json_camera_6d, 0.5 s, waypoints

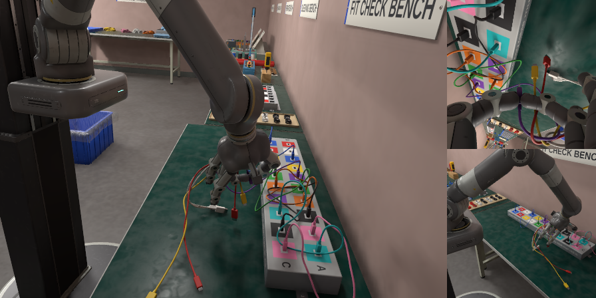R 62 73 817, 14 59 80, -97 26 -2, 1, tips 0 -15 158, 30 94 176, 0 9 159, -30 95 177. Base. Camera 1280, 6 -92 -39
{"arm": {"position": [0.062, 0.073, 0.817], "rotation": [0.217, 0.768, -0.602, -0.966, 0.258, -0.019], "gripper": 0.001, "thumb": [0.000, -0.015, 0.158], "index": [0.030, 0.094, 0.176], "middle": [0.000, 0.009, 0.159], "ring": [-0.030, 0.095, 0.177]}, "base": [0.000, 0.000, 0.000]}

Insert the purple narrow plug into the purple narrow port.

{"arm": {"position": [0.127, 0.050, 0.866], "rotation": [-0.189, 0.838, -0.512, -0.980, -0.194, 0.044], "gripper": 0.000, "thumb": [0.000, -0.002, 0.149], "index": [0.030, 0.094, 0.176], "middle": [0.000, -0.012, 0.145], "ring": [-0.030, 0.095, 0.177]}, "base": [0.000, 0.000, 0.000]}
